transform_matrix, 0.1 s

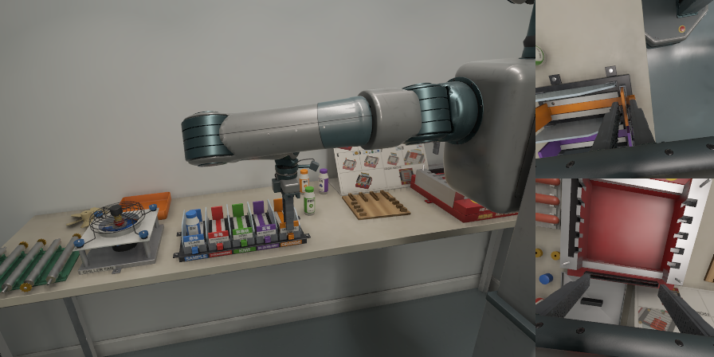R 603 -299 169, 0 0 -100, 0 100 0, 128. L 360 456 72, 0 0 -100, -100 1 0, 20. Base. Camera -518 654 601, 91 -14 -38, -18 -98 -6
right matrix: -1.000 0.000 -0.003 0.603 0.000 1.000 -0.001 -0.299 0.003 -0.001 -1.000 0.169; gripper: 0.128
left matrix: -0.005 -1.000 0.000 0.360 -1.000 0.005 -0.001 0.456 0.001 0.000 -1.000 0.072; gripper: 0.020
base: 0.000 0.000 0.000

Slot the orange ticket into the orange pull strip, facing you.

right matrix: -1.000 0.000 -0.003 0.604 0.000 1.000 0.000 -0.299 0.003 0.000 -1.000 0.169
left matrix: -0.005 -1.000 0.002 0.360 -1.000 0.005 -0.001 0.456 0.001 -0.002 -1.000 0.074
